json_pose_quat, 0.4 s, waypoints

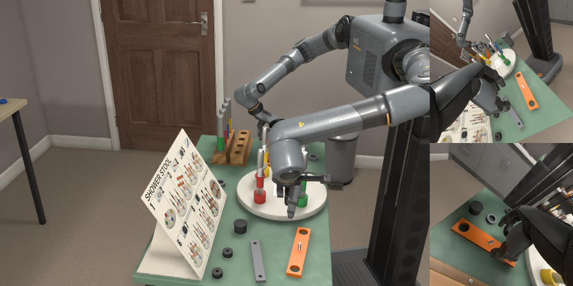R 349 -293 76, 0 -1 -100, -94 33 -1, 57, tips 16 10 123, 27 83 124, 6 83 124, -13 41 66. L 481 401 233, 0 0 -100, 32 95 0, 36, tips 16 -20 124, 26 -73 125, 6 -73 124, -13 -40 66. Base. Camera 801 1314 916, -12 -88 -46, -99 15 -3
{"right": {"position": [0.349, -0.293, 0.076], "rotation": [0.002, 0.579, -0.815, 0.005], "gripper": 0.057, "thumb": [0.016, 0.010, 0.123], "index": [0.027, 0.083, 0.124], "middle": [0.006, 0.083, 0.124], "ring": [-0.013, 0.041, 0.066]}, "left": {"position": [0.481, 0.401, 0.233], "rotation": [0.001, -0.164, -0.986, 0.000], "gripper": 0.036, "thumb": [0.016, -0.020, 0.124], "index": [0.026, -0.073, 0.125], "middle": [0.006, -0.073, 0.124], "ring": [-0.013, -0.040, 0.066]}, "base": [0.000, 0.000, 0.000]}

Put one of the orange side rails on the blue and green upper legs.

{"right": {"position": [0.351, -0.294, 0.015], "rotation": [0.006, 0.579, -0.815, -0.007], "thumb": [0.016, 0.009, 0.123], "middle": [0.006, 0.084, 0.124]}, "left": {"gripper": 0.037, "index": [0.026, -0.074, 0.125], "middle": [0.006, -0.073, 0.125]}}
